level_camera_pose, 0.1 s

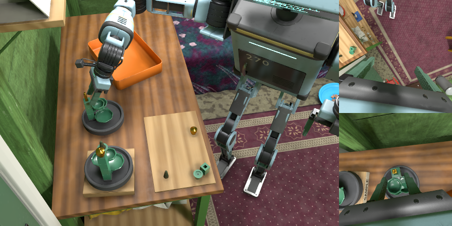R -294 929 840, -45 88 -15, -32 1 95, 46. L 438 755 522, 0 100 0, 85 0 -52, 110. Base. Camera 1880, 0 77 63, 100 0 0
R427732460455588485468501595046 L609689381500600500585500448110 B500500500

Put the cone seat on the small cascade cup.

R435726457458588479457501590046
